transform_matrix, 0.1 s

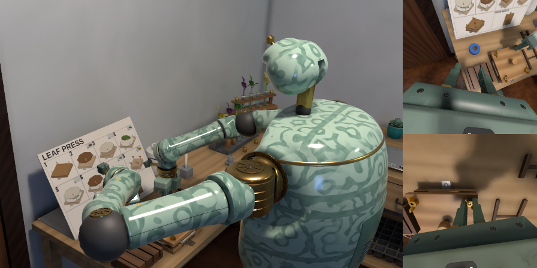R 515 -55 879, 0 -1 -100, 25 -97 1, 13. L 468 244 1023, 52 -30 -80, -49 -87 0, 42. Base. Camera -323 973 1759, 51 -75 -42, -81 -58 4
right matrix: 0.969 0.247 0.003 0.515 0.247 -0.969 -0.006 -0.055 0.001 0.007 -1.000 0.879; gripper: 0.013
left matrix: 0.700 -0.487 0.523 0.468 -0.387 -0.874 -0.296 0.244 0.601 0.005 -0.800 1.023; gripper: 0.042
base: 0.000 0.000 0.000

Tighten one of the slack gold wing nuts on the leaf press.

right matrix: 0.984 0.179 0.002 0.515 0.179 -0.984 -0.007 -0.055 0.001 0.007 -1.000 0.879; gripper: 0.000
left matrix: 0.700 -0.487 0.523 0.468 -0.387 -0.874 -0.295 0.244 0.601 0.005 -0.800 1.023
